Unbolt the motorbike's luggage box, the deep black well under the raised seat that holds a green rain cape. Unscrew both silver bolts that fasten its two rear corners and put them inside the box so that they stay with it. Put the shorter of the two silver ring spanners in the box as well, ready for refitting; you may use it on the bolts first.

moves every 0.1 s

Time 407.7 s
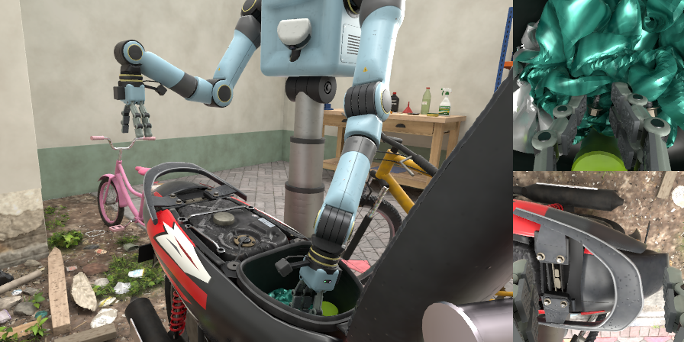C513 R411534499501600500432500573104e465502551 L527622411476597497464494593024e567506458

L501495500
L503488500
L506479501
L507470501
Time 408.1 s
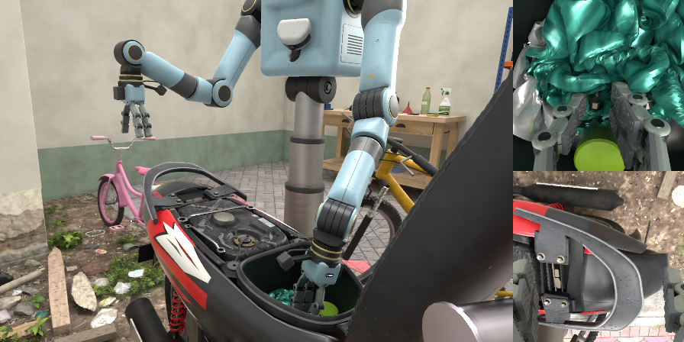C513 R411534499501600500432501573104e465502551 L528617411477597497464494593024e575510464

L509462501
L510456502
L509455503
L505457504500502501500
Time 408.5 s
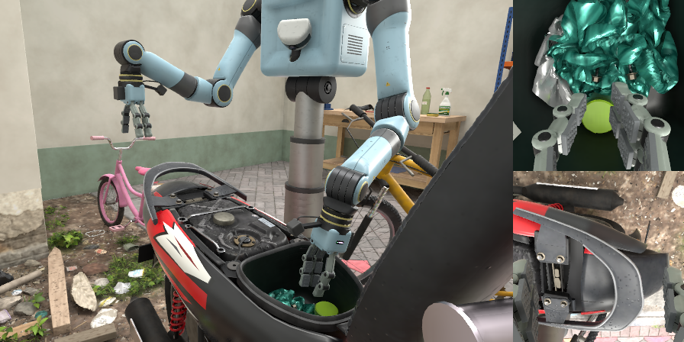C513 R411534499501600500432501573104e465502551 L532598412477597497464495593024e592512471

L495462506501507502500
L485468509501511502500
L472475513501515503500
L462480516501520505500
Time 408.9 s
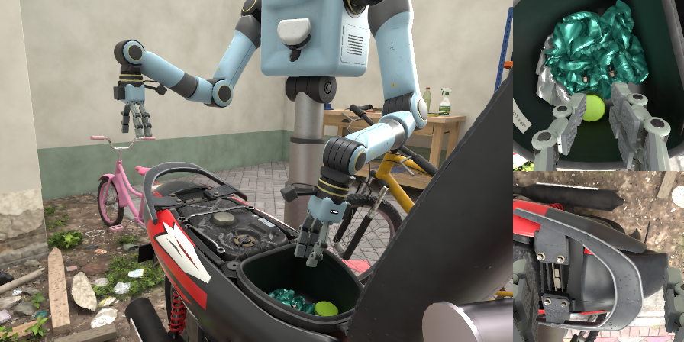C513 R411533499501600500432500573104e465502551 L526584416473596501479493598024e595512472

L455483518501523505500
L453484519501523505500
L452485519501523505500
L453485519501524506500
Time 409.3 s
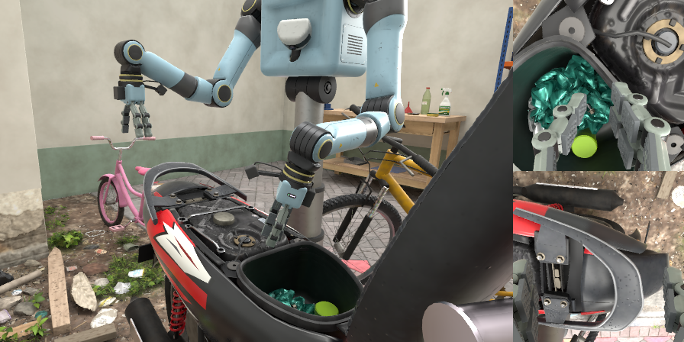C513 R411534499500600500432500573104e465502551 L506577424468594512514492599024e580513473

L453484520501524506500
L453485520500523505500
L453485519500523505500
L455485519501523505500
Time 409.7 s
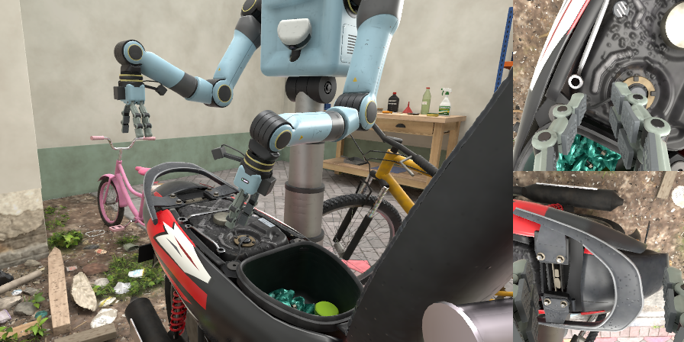C513 R411534499500600500432500573104e465502551 L485571432467591524549495587024e562511473

L460487517501521505500
L467489514500517504500
L477491510500512503500
L485494506500507502500
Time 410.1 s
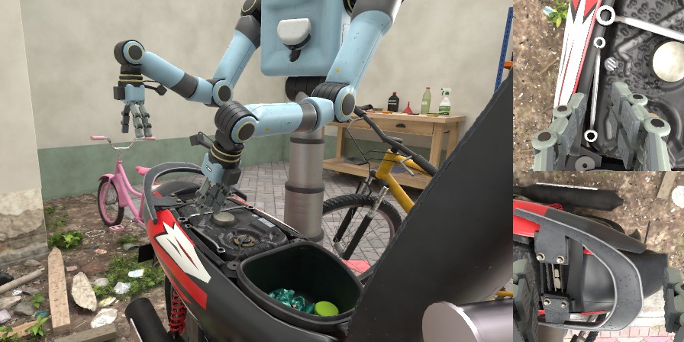C513 R411534499500600500432500573104e465502551 L471566439470589533570498571024e548505472

L493497503500503501500
hold
hold
L500504501
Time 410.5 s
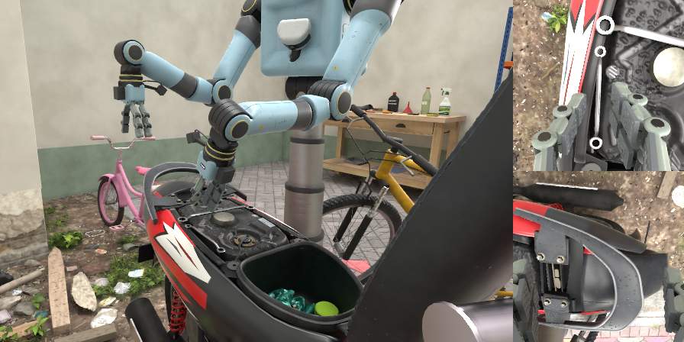C513 R411534499501600500432500573104e465502551 L469565439470589534572498569024e546504471

L498509503
L496516505
L494520507500501500500
L494522508
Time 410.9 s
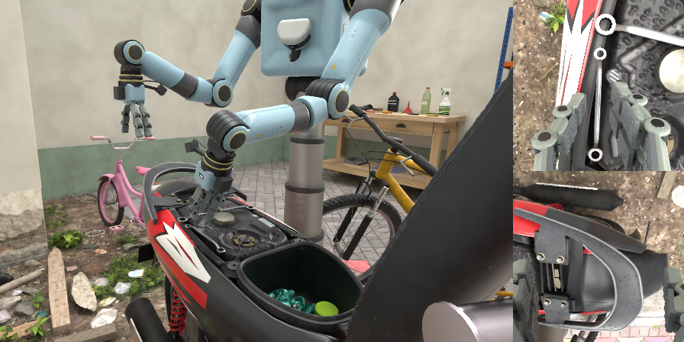C513 R411533499500600500432500573104e465502551 L467572441470589534573498569024e544503471

L495522507
L497520504
L498515502
L499510502
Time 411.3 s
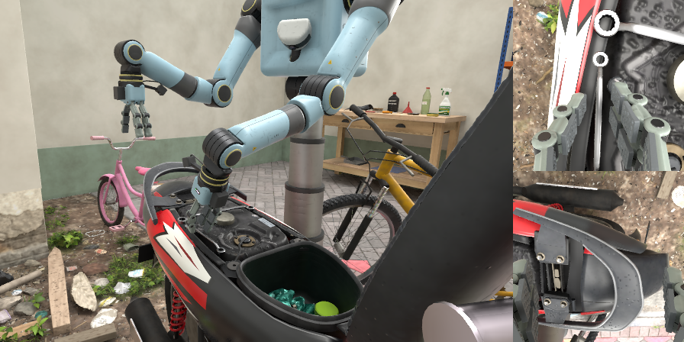C513 R411534499500600500432500573104e465502551 L465581444470589534573498569024e541501469

L499505501
L500502500
hold
hold
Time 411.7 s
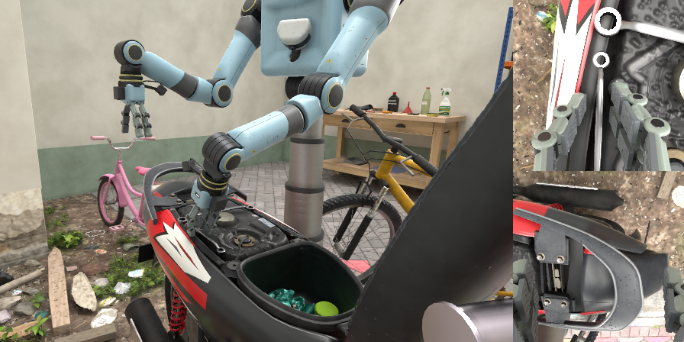C513 R411534499501600500432501573104e465502551 L465583444470589534573498569024e540500469

hold
L501500500500500500476
hold
hold
hold
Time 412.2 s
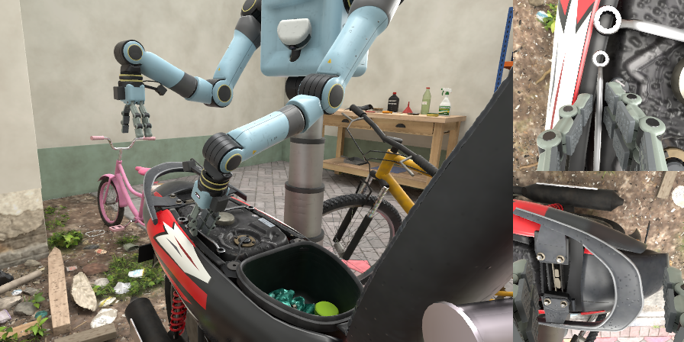C513 R411534499501600500432501573104e465502551 L465583444470589534573498569007e540500469

hold
hold
hold
hold
L501495499
